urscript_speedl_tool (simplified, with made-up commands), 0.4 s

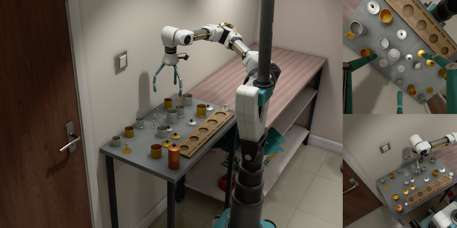R -1 1006 1967, -1 100 0, -34 -1 -94, 139, tips 0 -75 200, 66 38 200, -66 38 200. Base. Camera 1223, 0 51 86, 100 0 0

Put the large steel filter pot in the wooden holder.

speedl(in_tool([0.170, -0.152, -0.016, 0.02, 0.00, -0.47]), a=5)
rq_move(102)
set_thumb([0.000, 0.036, 0.000])
set_index([-0.031, -0.019, 0.000])
set_middle([0.031, -0.019, 0.000])
set_base([0.000, 0.000, 0.000])
